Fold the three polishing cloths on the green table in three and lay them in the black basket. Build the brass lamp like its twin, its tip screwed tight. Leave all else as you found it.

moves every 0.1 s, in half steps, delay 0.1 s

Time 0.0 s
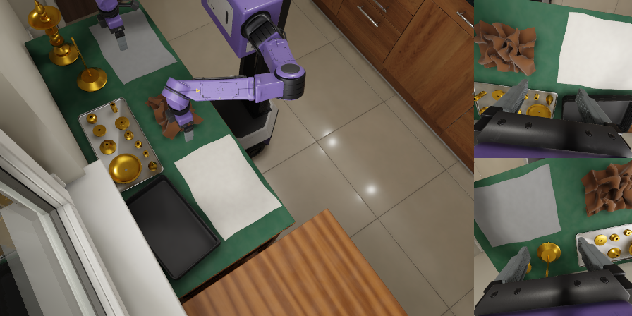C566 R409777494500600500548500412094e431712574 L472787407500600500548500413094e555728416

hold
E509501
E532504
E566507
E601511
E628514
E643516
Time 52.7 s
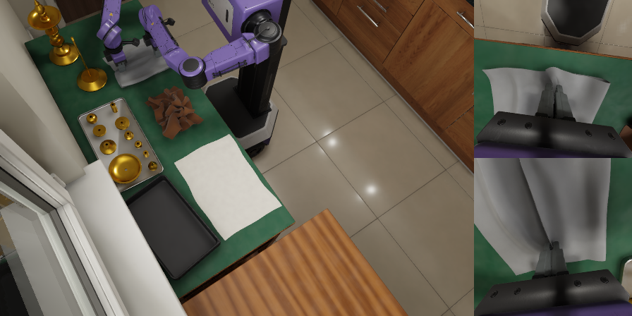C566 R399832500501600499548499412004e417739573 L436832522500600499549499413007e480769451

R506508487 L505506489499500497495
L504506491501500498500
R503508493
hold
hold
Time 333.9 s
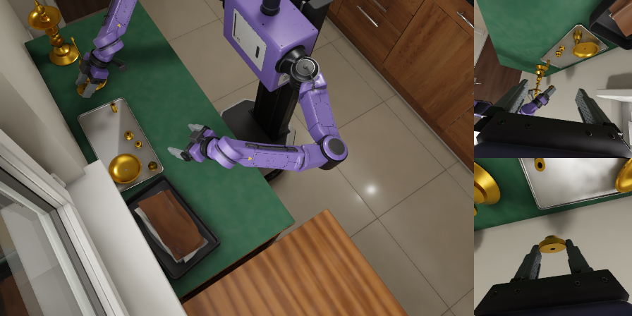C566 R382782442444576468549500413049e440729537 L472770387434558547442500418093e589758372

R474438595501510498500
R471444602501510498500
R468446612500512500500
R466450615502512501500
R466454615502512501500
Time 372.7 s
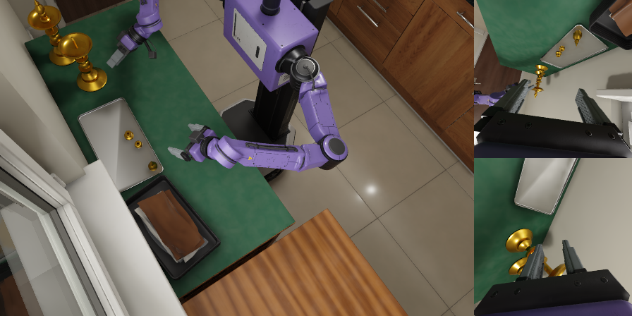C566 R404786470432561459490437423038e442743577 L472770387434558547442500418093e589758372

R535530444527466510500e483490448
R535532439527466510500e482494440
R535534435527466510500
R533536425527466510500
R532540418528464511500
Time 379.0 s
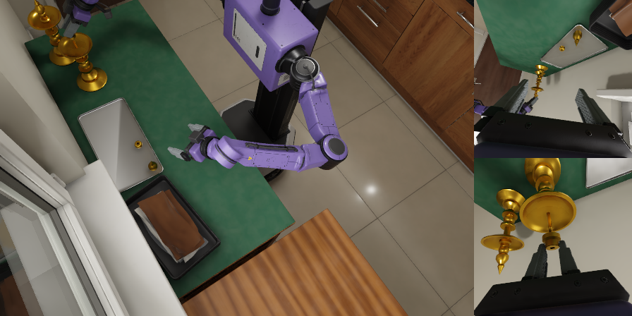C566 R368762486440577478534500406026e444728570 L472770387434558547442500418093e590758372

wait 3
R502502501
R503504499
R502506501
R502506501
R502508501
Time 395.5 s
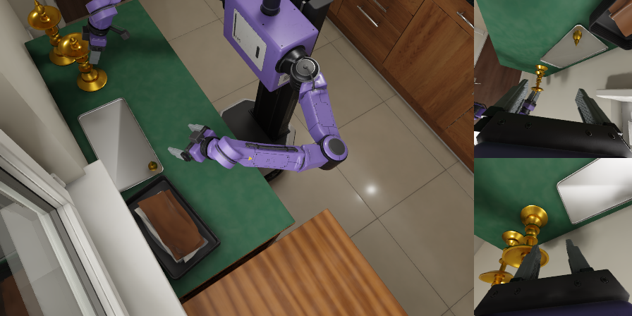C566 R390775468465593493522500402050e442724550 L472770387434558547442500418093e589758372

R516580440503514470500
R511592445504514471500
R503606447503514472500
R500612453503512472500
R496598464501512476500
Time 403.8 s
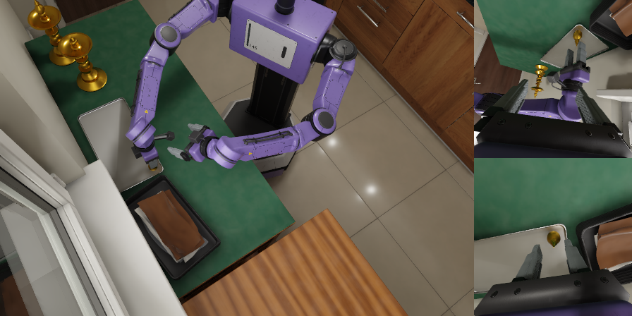C566 R442816387500600500549500413045e457748469 L472770387434558547442501418093e583757396

R500538500
R500536500
R500536500
R500534500
R500532500
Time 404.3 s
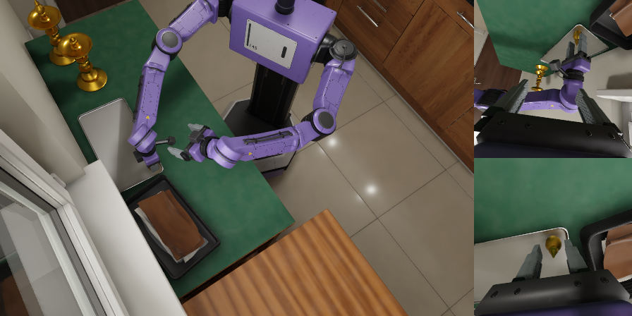C566 R442824387500600500549500413045e457753468 L472770387434558547442501418093e583757396

R501526502
R500518500
R500508500
hold
hold
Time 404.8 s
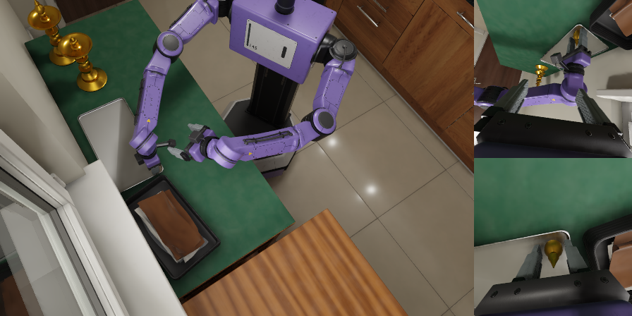C566 R442829387500600500549500413045e458756468 L472770387434558547442501418093e583757396

hold
hold
R500500500
R500502497500500500478
hold
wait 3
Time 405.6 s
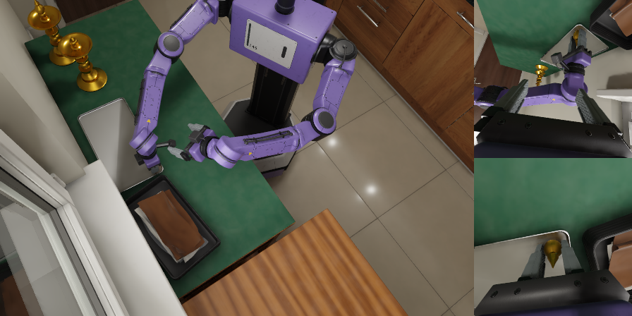C566 R442829387500600500549500413034e459756467 L472770387434558547442501418093e583757396

hold
R500488500
R500472500
R498452501499500498500
R499438506
R496428508499502498500
R491426514500506500500
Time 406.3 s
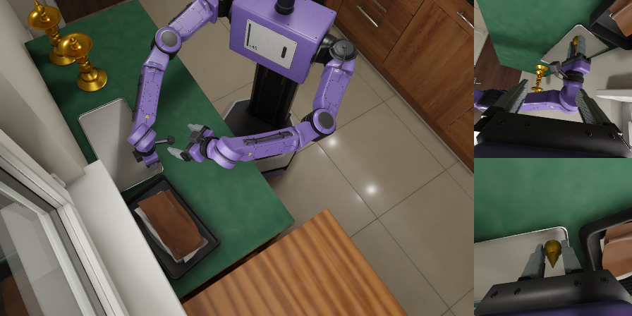C566 R442821387500600500549499413034e457752469 L472770387434558547442501418093e583757396

R481428526502512499500
R473430541502516499500
R462430560502520499500
R450430575500520500500
R443432588500520500500
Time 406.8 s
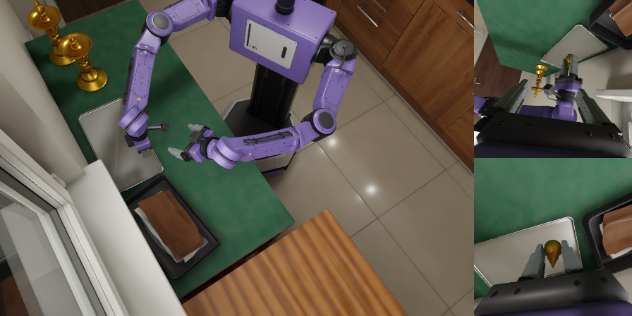C566 R436806395500600500540500408034e450742476 L472770387434558547442501418093e583757396

R437434594500520500500
R435436598502522499500
R434436597502522499500
R436438593502522499500
R438440589502522499500
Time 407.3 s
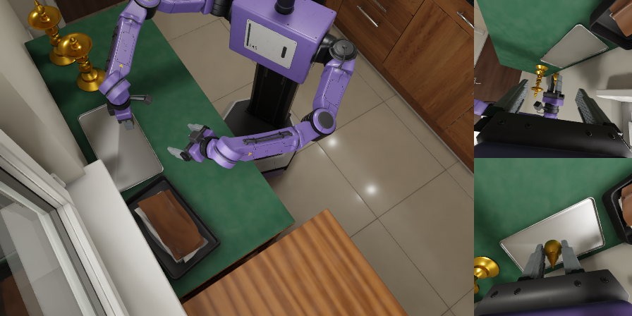C566 R422792415500600499525499403034e439733496 L472770387434558547442501418093e583757396

R440440585502522499500
R439440583503524500500
R441438582503524500500
R438438582501524502500
R436440583500524500500
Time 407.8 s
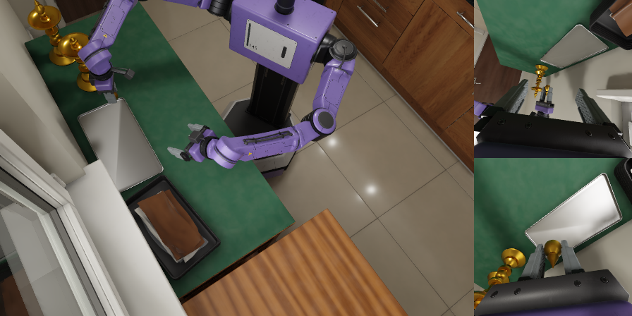C566 R409779434501600500508500400034e436729512 L472770387434558547442501418093e583757396

R436442583500524500500
R435448584502526499500
R436452583503526500500
R436462583503526500500
R436468583501524502500
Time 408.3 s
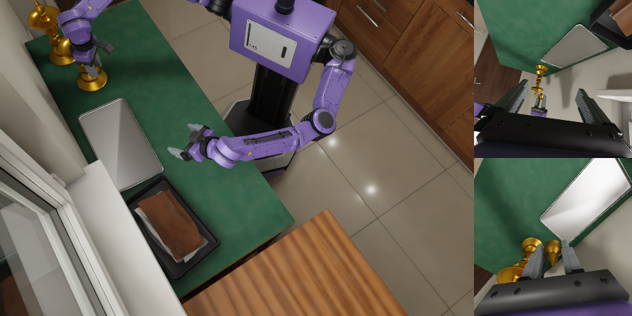C566 R395767452501600499489499401034e435726524 L472770387434558547442501418093e583757396

R435478584500524500500
R434482587500522500500
R434488589503522500500
R434490589503522500500
R436492586501522502500
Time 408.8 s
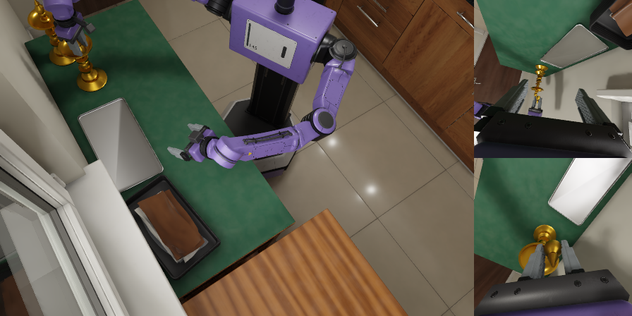C566 R381763471501600499472500404034e435727532 L472770387434558547442501418093e583757396

R442492576501522502500
R452496564501518502500
R465500547501514502500
R478504531500510500500
R487504517
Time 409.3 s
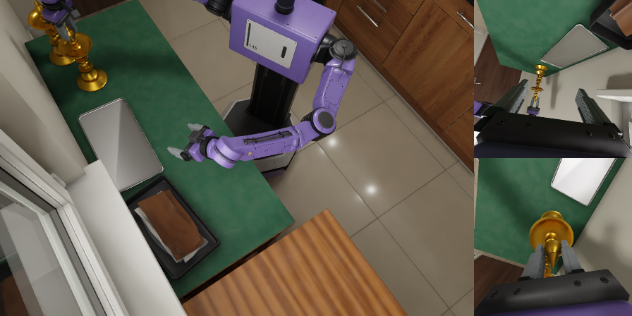C566 R370763485500600500459500409034e435728535 L472770387434558547442501418093e583757396

hold
hold
R500498500501500502500
hold
hold
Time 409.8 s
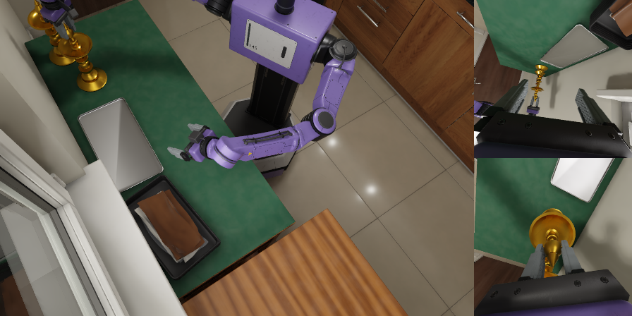C566 R369764486500600500458500409034e435728535 L472770387434558547442501418093e583757396

hold
hold
R503496500
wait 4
R503500500
R506502501
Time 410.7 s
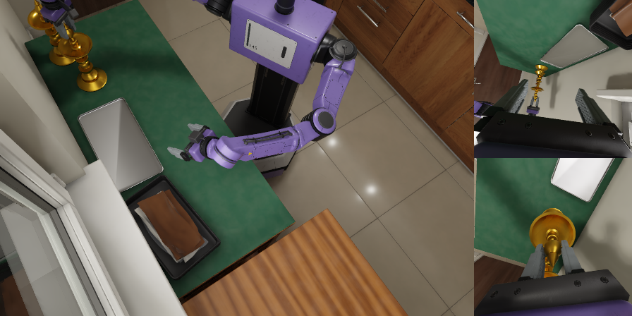C566 R369764486500600500458500409034e435728535 L472770387434558547442501418093e583757396

R506504501
R504504502
R503504500
R501504502
R503504500
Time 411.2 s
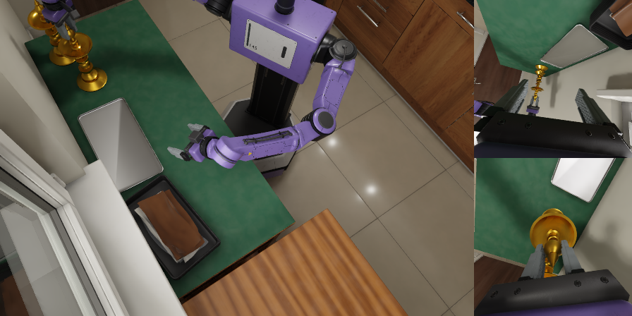C566 R370765487500600500458500409034e435729536 L472770387434558547442501418093e583757396

R501504502
hold
R500502500
R502502499
R502504499
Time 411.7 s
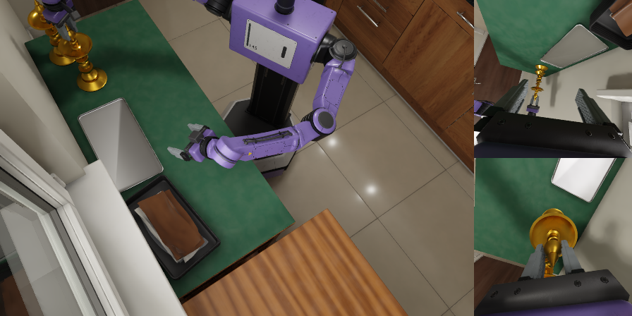C566 R370766487500600500458500409034e435729537 L472770387434558547442501418093e583757396

hold
R501502502
R501504502
R501506502
R502496499
R502492499
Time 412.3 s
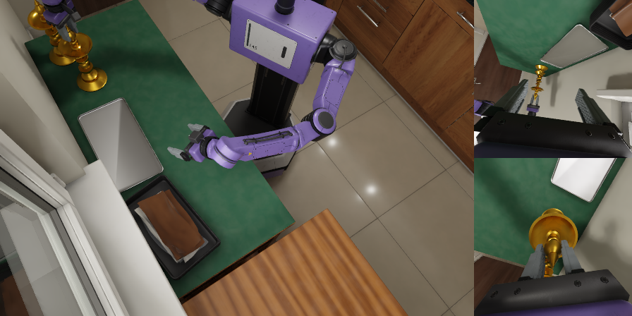C566 R370767487500600500458500409034e435730537 L472770387434558547442501418093e583757396

hold
hold
hold
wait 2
R503500500
R503502500
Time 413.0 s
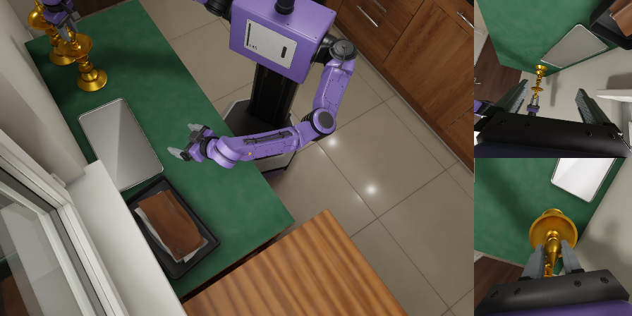C566 R370766487500600500458500409034e435730537 L472770387434558547442501418093e583757396

R503504500
R502504499499506498500
R502504499499526498500
R502502499500554500500
R503502500500582500500
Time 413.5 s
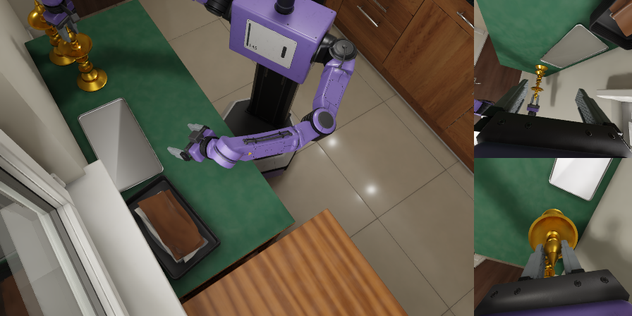C566 R370768487500600500450500413034e435730537 L472770387434558547442501418093e583757396

R503502500500604500500
R503502500499614498500
R503500500502618499500
R503500500500618500500
R503500500502618499500
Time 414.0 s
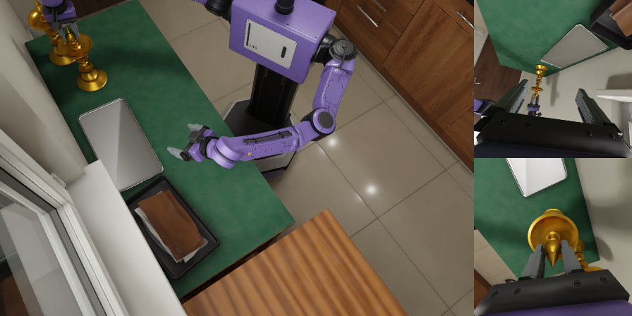C566 R370768487500600500403500475034e434732538 L472770387434558547442501418093e583757396

R503502500500618500500
R503502500500618500500
R503502500500618500500
R502500499502618499500
R502500499502618499500
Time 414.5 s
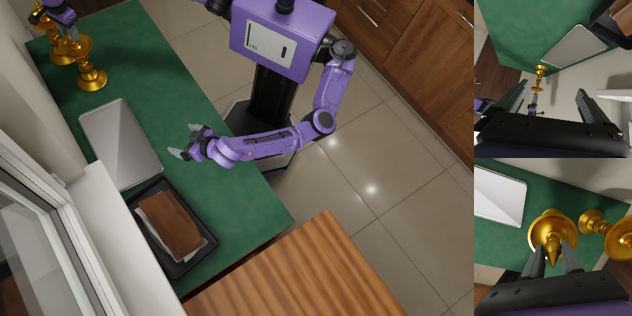C566 R370768487500600500420500560034e434733538 L472770387434558547442501418093e583757396

R502502499502618499500
R503500500500618500500
R503500500500618500500
R503502500500618500500
R503502500500618500500
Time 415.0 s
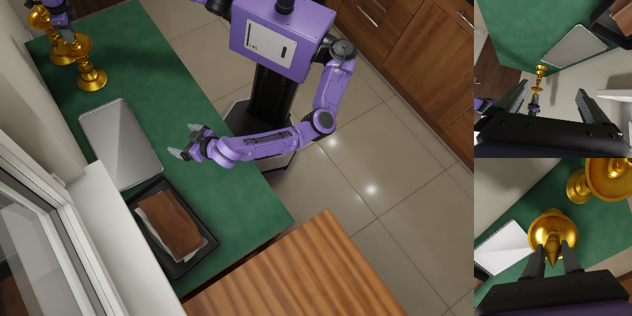C566 R370769487500600500497500600034e433734538 L472770387434558547442501418093e583757396

R503500500500620500500
R503500500499620498500
R503500500499618498500
R503500500499618498500
R503500500502618499500
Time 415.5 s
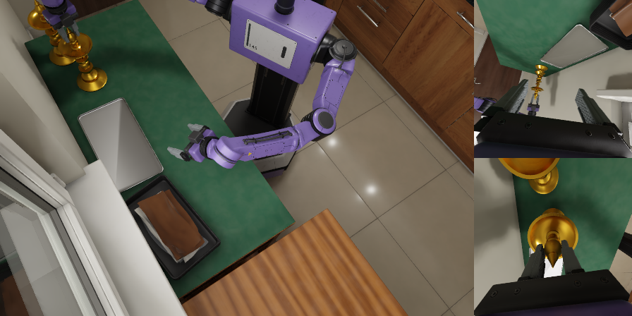C566 R370769487500600500577500564034e433736538 L472770387434558547442501418093e583757396

R503500500502618499500
R503500500502618499500
R503500500500618500500
R503502500499618498500
R503500500499618498500
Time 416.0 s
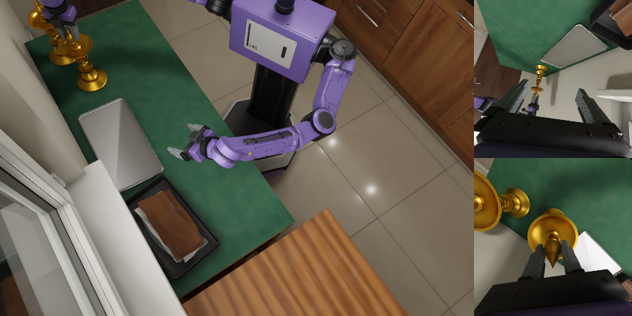C566 R370769487500600500598500480034e433737537 L472770387434558547442501418093e583757396

R503500500500618497500
R503500500500612497500
R503500500500592497500
R503500500500564500500
R503500500500534500500
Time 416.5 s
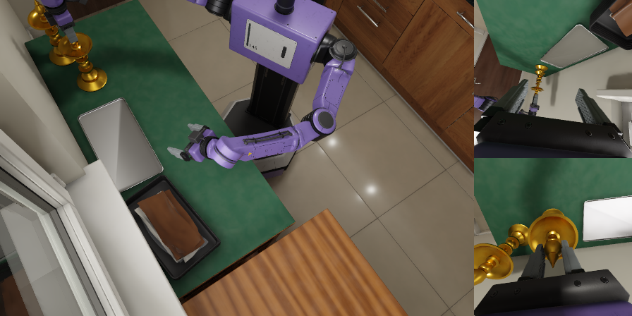C566 R370769487500600500553500415034e432738537 L472770387434558547442501418093e583757396

hold
hold
hold
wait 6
R502498499500500500518
hold
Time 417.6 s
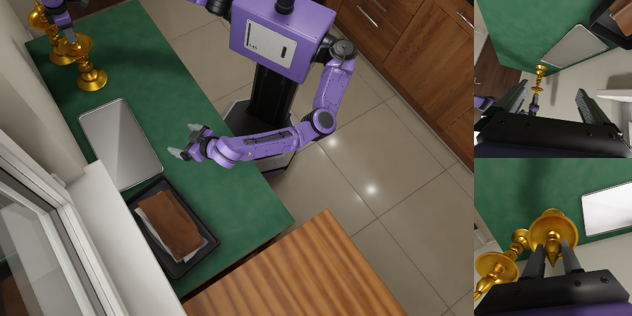C566 R370769487500600500544500410034e432738537 L472770387434558547442501418093e583757396

hold
R501500502
hold
hold
hold
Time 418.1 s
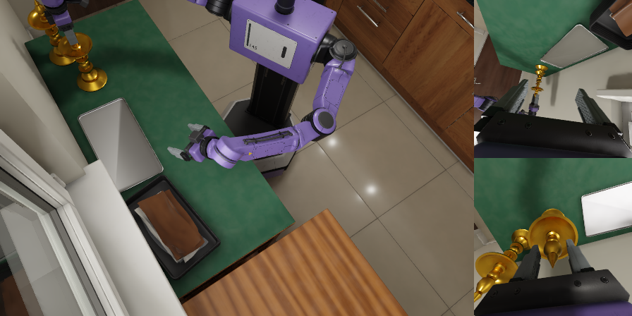C566 R370769487500600500544500410052e432738537 L472770387434558547442501418093e583757396

R500500500500498500500
R500500500500464500500
R500500500500416500500
R500498500500374500500
R499498498498356501500
R499498498498354501500
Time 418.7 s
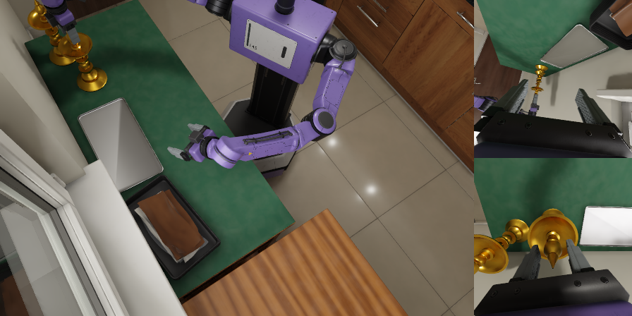C566 R370769487500600500575500434052e432738537 L472770387434558547442501418093e583757396

R502500499498352501500
R502500499500352500500
R500500500500352500500
R500498500500354500500
R500498500498354501500
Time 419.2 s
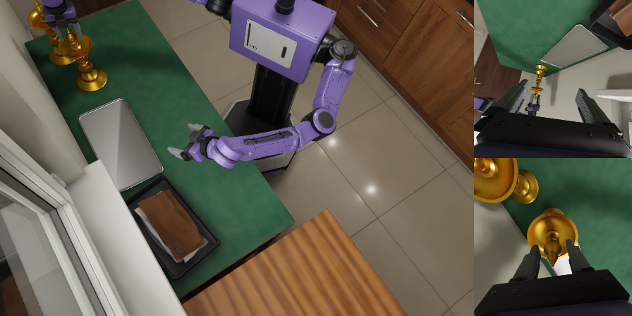C566 R370769486501600499592500539052e433736537 L472770387434558547442501418093e583757396

R501498502498352501500
R501500502498352501500
R498500501500352500500
R500500500500354500500
R500498500500388500500
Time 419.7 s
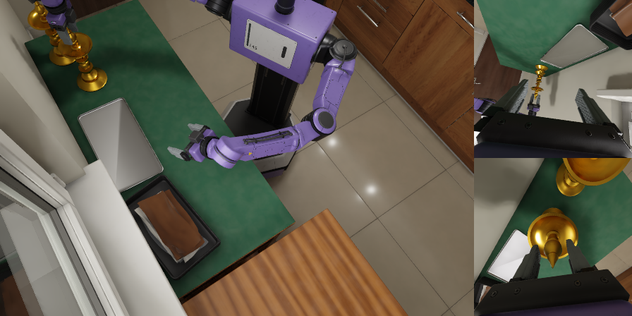C566 R370769487501600499505500600052e434734537 L472770387434558547442501418093e583757396

R502500499498436501500
hold
R500500500
hold
hold
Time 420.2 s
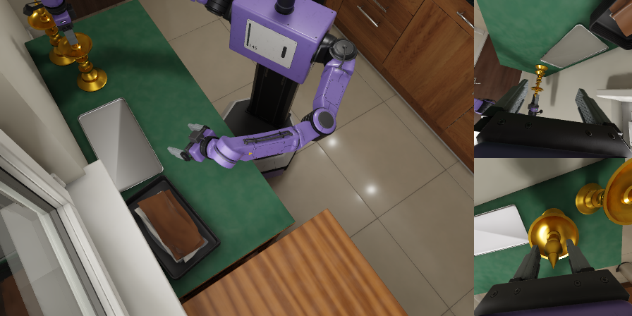C566 R370769486501600499456501590052e434733537 L472770387434558547442501418093e583757396

hold
R501500502500500500492
hold
R501500502500500500492
R500498500
R500498500500500500492
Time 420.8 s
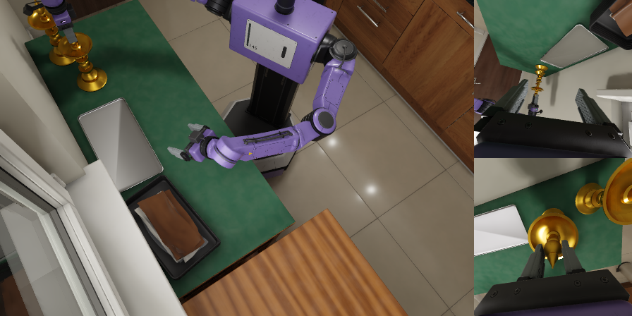C566 R370769487501600499456501590035e434733537 L472770387434558547442501418093e583757396

hold
hold
hold
R500500500500500500492
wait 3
R500500500500504500500
R500500500500516500500
R500500500500528500500
R500500500500536500500
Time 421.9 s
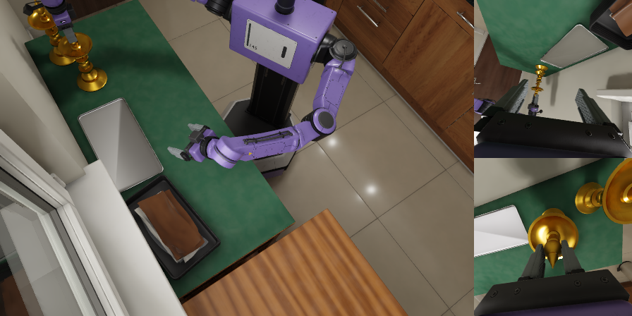C566 R370769487501600499458501591034e434733537 L472770387434558547442501418093e583757396

R500500500500538500500
R500500500500538500500
R500500500500538500500
R500500500500538500500
R500500500500538500500
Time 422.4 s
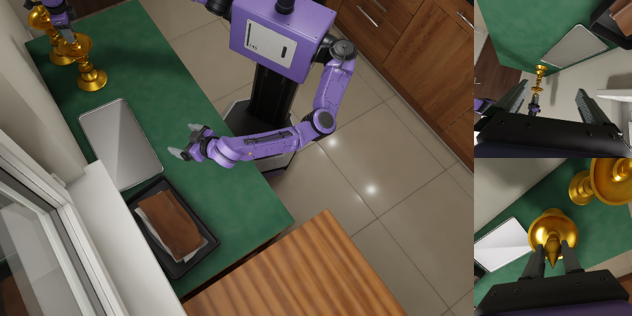C566 R370769487501600499485501599034e434733537 L472770387434558547442501418093e583757396

R500500500500538500500
R500500500502538499500
R500500500502538499500
R502500499500538500500
R502500499500538500500
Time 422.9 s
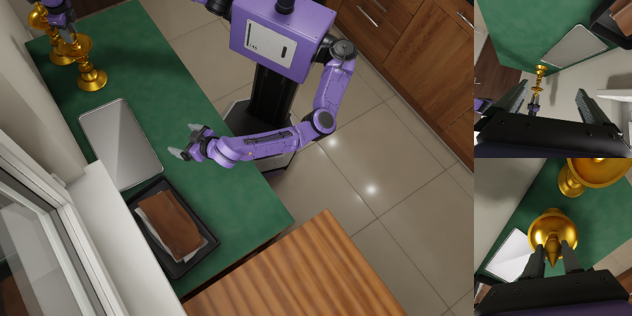C566 R370769487501600499514501599034e434734537 L472770387434558547442501418093e583757396

R500500500500538500500
R500500500500538500500
R500500500500538500500
R502500499500538500500
R502500499500534500500
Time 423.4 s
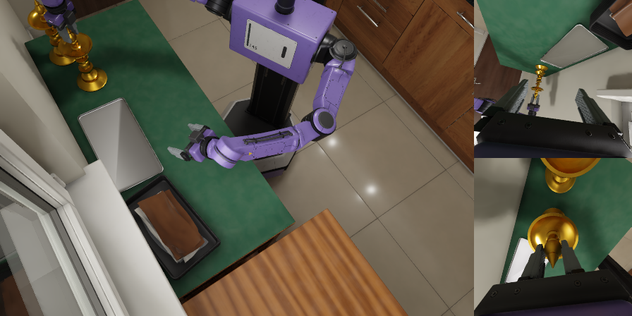C566 R370769487501600499542501591034e433734538 L472770387434558547442501418093e583757396

R502500499500522500500
hold
hold
hold
R500500500500510500500
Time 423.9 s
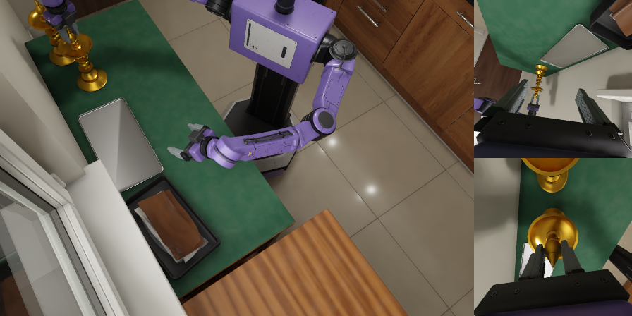C566 R370769487500600499556501583034e433734538 L472770387434558547442501418093e583757396

R500500500502540499500
R502500499502572499500
R500498500502592499500
R500498500500598500500
R500498500500600500500
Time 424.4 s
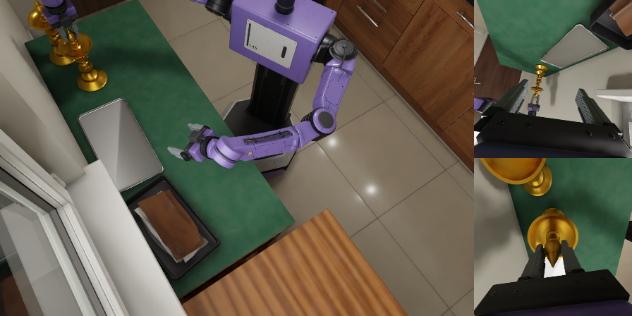C566 R370769487500600499585500553034e433735538 L472770387434558547442501418093e583757396

R500498500500600500500
R500498500500600500500
R502500499500598500500
R502500499500598500500
R500498500500598500500
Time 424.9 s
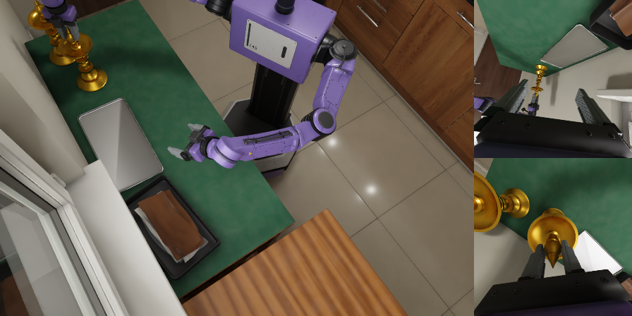C566 R370769487500600500598500480034e433736538 L472770387434558547442501418093e583757396

R500498500500600500500
R500498500500600500500
R500500500500600500500
R502500499500600500500
R502498499500590500500
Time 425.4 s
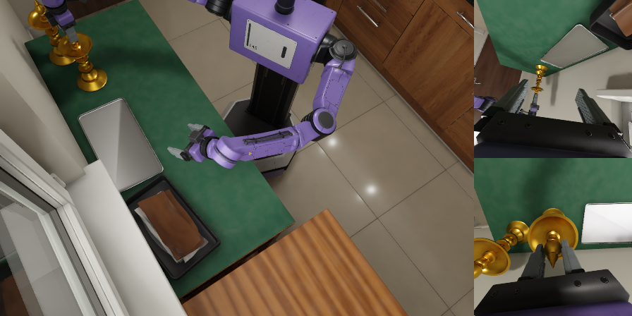C566 R370769487500600500558500418034e433737538 L472770387434558547442501418093e583757396

R502498499500558500500
R502498499500526500500
hold
hold
R502498499500500500518
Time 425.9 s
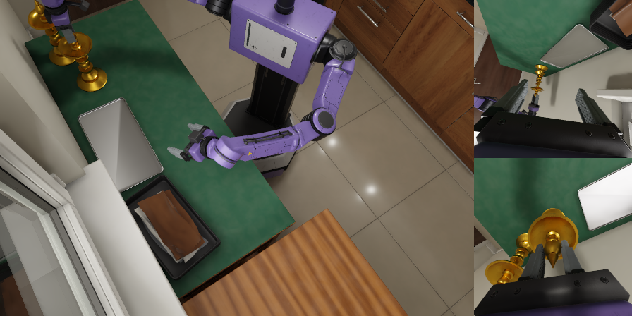C566 R370769487500600500528500404034e432738537 L472770387434558547442501418093e583757396

hold
hold
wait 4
R500500503
R500502503
hold
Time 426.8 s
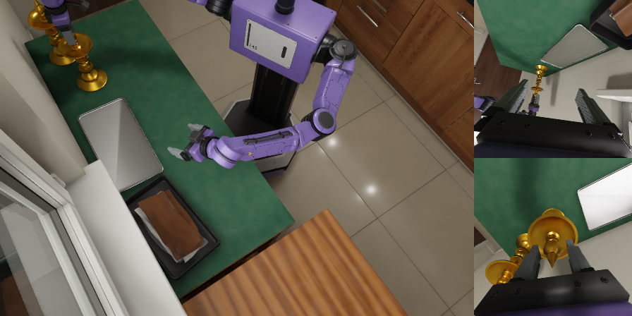C566 R370769486500600500528500404052e432738537 L472770387434558547442501418093e583757396

hold
hold
R502498499500498500500
R502498499500464500500
R500498500500416500500
R500500500500374500500
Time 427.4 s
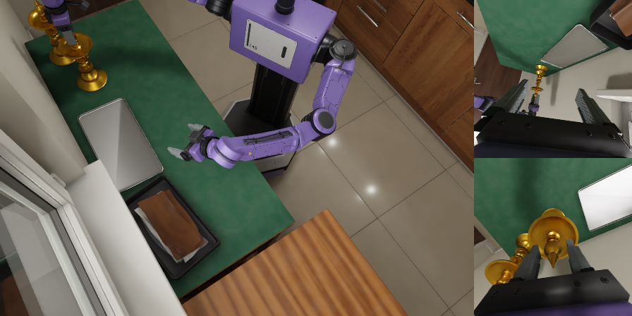C566 R370769487500600500532500405052e432738537 L472770387434558547442501418093e583757396

R500500500500358500500
R500500500498354501500
R502498499498352501500
R502498499498352501500
R502500499500352500500
